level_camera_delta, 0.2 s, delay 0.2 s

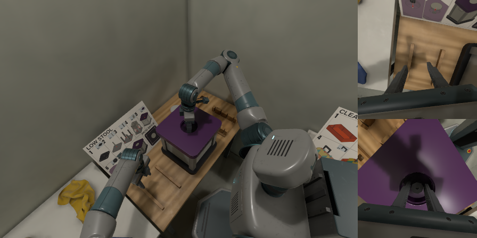R 15 779 550, 0 100 0, 4 0 -100, 42. L -218 877 297, 0 100 0, 34 0 94, 60. Base. Camera 1018, -4 79 62, 100 5 0

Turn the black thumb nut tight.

R501500500500385500500 L500500500 B500500500
